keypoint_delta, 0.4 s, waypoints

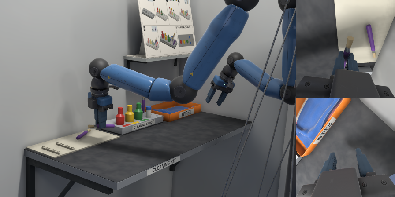R 328 420 1986, -33 91 26, 92 24 31, 50. L -160 446 1591, 3 98 19, -67 -12 73, 12. Base. Camera 517, 1 21 98, 100 -5 0

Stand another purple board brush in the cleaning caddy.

R500500500 L639477560433488490405491501 B500500500
